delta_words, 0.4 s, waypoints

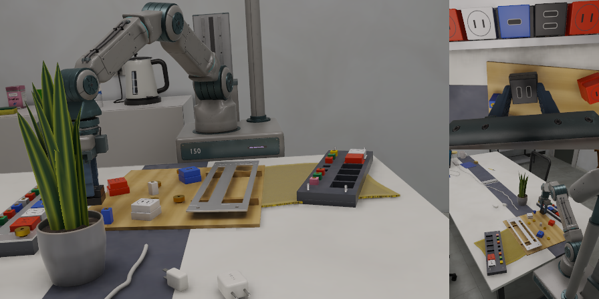R -312 286 984, 0 100 -1, -6 1 100, 41. Base. Camera 355, -2 22 98, 100 7 0

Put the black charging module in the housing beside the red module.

R right 84 up 32 away 24 ccw 8 close 10 B500500500
